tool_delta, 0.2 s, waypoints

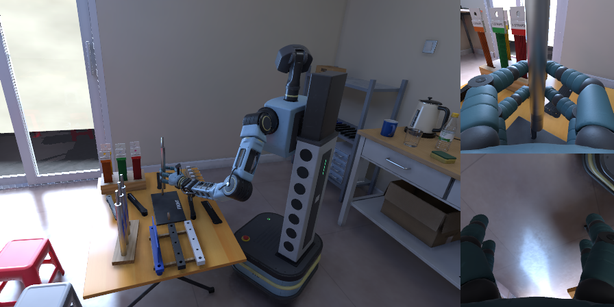R 213 722 1723, 1 100 0, -13 0 -99, 112, tips 19 -66 131, 19 66 131, -19 66 131, -19 -66 131. L -301 690 1275, -77 -1 64, 64 0 77, 15, tips 19 15 130, 19 -16 130, -19 -16 130, -19 16 130. Base. Camera 1303, 3 40 91, 100 -6 0

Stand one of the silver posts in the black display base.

R500500500500500500500 L498494507500499500485t500479490i500533481m500533481r500468481 B500500500
